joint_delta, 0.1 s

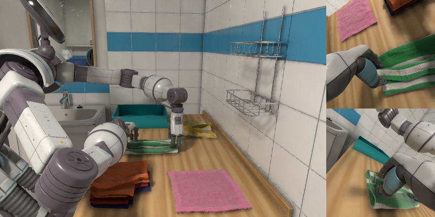R joints 79 57 -81 136 -155 28 -145, 503 18 47, 22 40 -89, 42 79 46, 42, tips 21 27 154, 29 88 158, 5 90 156. L joints 110 22 -91 87 85 -78 -22, 722 -15 48, -3 49 -87, -5 87 49, 44, tips 21 -25 154, 30 -88 157, 5 -91 157. Torso joints 412. Base. Camera 414 -1132 543, 22 94 -26, 97 -22 1

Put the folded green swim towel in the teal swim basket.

R528496487504534525493527t500484500i500515497m501513499 L498508508507503508497527t500513499i500484497m501488498 B500500500
